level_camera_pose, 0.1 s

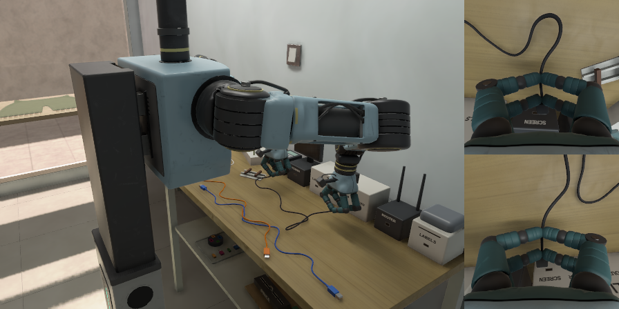R 304 550 895, -6 100 -2, -40 0 91, 0, tips 19 -5 110, 19 7 110, -19 7 109, -19 -7 109. L 150 554 1158, 0 100 0, -59 0 81, 0, tips 19 5 110, 19 -8 110, -19 -8 109, -19 8 109. Base. Camera 602, -1 37 93, 100 2 0
R576638474494600498460500591000t500500500i500500500m500500500r500500500 L538638539500600500441500581000t500500500i500500500m500500500r500500500 B500500500

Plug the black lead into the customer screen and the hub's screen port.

R579643477494600497449500586000t500504497i500494496m500496498r500504498 L541643541501600501453499588001t500496497i500506496m500504497r500496497
